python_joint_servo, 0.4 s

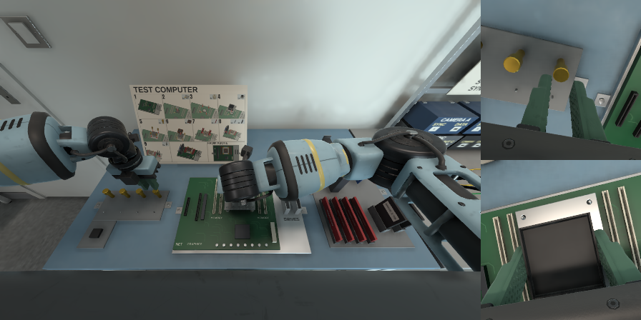R joints 104 14 -98 114 -131 91 -77, 448 2 73, 47 0 -88, 0 -100 0, 66. L joints 116 59 -104 115 -94 78 -124, 447 288 78, 0 -1 -100, 0 -100 1, 21. Torso joints 426. Base. Head 0 50. Camera 181 0 525, 64 0 -77, 0 -100 0
right.servo_j([1.817, 0.239, -1.704, 1.987, -2.280, 1.590, -1.352])
right.gripper.move(0.066)
left.servo_j([2.021, 1.031, -1.810, 2.003, -1.649, 1.358, -2.163])
left.gripper.move(0.021)
torso.move(0.426)
base.move(0.000, 0.000, 0.000)
head.move(0.000, 0.874)

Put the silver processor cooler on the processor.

right.servo_j([1.804, 0.239, -1.718, 1.981, -2.299, 1.579, -1.348])
right.gripper.move(0.056)
left.gripper.move(0.020)
head.move(0.002, 0.874)
